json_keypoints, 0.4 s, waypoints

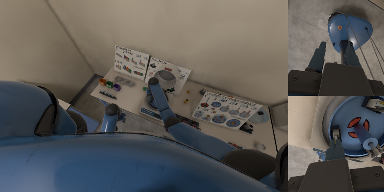R 510 30 168, 0 0 -100, 32 -95 0, 0. L 236 223 221, 0 0 -100, 6 -100 0, 44. Base. Camera 93 13 954, 46 10 -88, 20 -98 0
{"right": {"points": [510.1, 30.7, 287.9, 507.1, 40.0, 167.8, 513.6, 20.9, 167.9]}, "left": {"points": [236.4, 223.2, 340.9, 237.8, 191.2, 220.9, 234.0, 255.0, 220.9]}, "base": [0.0, 0.0, 0.000]}

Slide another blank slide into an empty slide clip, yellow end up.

{"right": {"points": [510.1, 30.6, 278.5, 507.1, 39.9, 158.5, 513.5, 20.9, 158.5]}, "left": {"points": [236.3, 223.3, 340.9, 237.8, 191.3, 220.9, 233.9, 255.1, 220.9]}, "base": [0.0, 0.1, 0.000]}
